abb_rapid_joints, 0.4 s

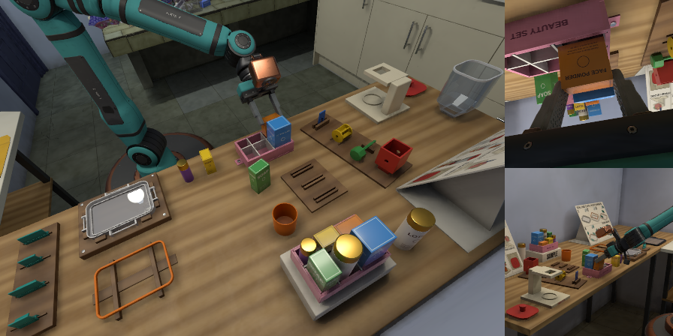R joints -59 -9 125 -59 51 94, 476 399 893, 77 -1 -63, 2 100 0, 54. Camera 1004 114 1361, -61 24 -76, 46 88 -10
MoveAbsJ [-58.9,-8.8,124.6,-59.1,51.2,93.8], vmax, fine, tool0;
g_MoveTo 53.9;

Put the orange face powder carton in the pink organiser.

MoveAbsJ [-59.2,-8.9,125.1,-59.3,51.2,94.4], vmax, fine, tool0;
g_MoveTo 51.1;
